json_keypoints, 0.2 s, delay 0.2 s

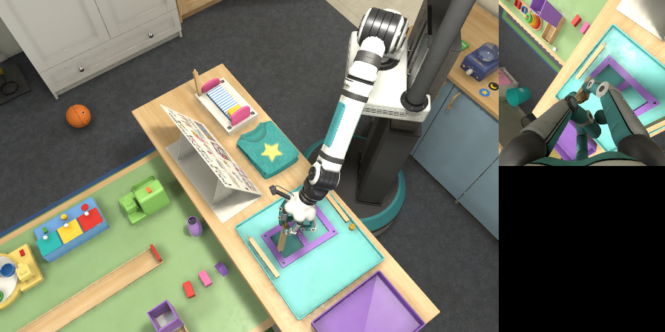R 294 647 235, 34 30 -89, -80 -40 -44, 39, tips 0 28 98, 14 -4 148, 16 22 108, -16 22 108, -14 -3 148. Base. Camera 279 1146 1518, 11 -47 -87, -98 -18 -3
{"arm": {"points": [253.9, 611.0, 341.7, 318.0, 659.1, 247.7, 270.9, 635.4, 221.8], "thumb": [0.0, 27.8, 97.8], "index": [14.0, -4.3, 148.5], "middle": [15.6, 22.3, 107.8], "ring": [-15.8, 22.1, 108.1], "little": [-13.9, -3.2, 147.9]}, "base": [0.0, 0.0, 0.000]}

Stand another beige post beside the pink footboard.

{"arm": {"points": [302.9, 531.0, 356.8, 368.0, 567.0, 258.1, 316.3, 551.1, 235.6], "thumb": [0.0, 27.7, 98.4], "index": [7.6, -3.0, 145.2], "middle": [15.5, 22.3, 107.9], "ring": [-15.6, 21.4, 109.1], "little": [-7.2, -2.5, 144.7]}}
